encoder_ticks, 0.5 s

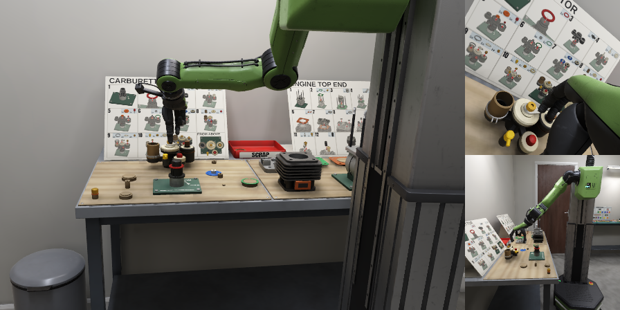R joints -4 41 94 -93 93, 372 -520 122, -3 -8 -100, -2 -100 8, 67, tips 15 6 124, 24 88 125, 6 88 125, -10 40 66. Torso joints 813. Base. Camera 220 719 414, -2 -96 -27, -100 1 4
2001,2519,3119,990,3105,67,15,6,124,24,88,125,6,88,125,-10,40,66,813,0,0,2048

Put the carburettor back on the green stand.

2102,2531,2921,1060,3095,67,15,6,124,24,89,125,6,88,125,-10,41,66,813,0,0,2048
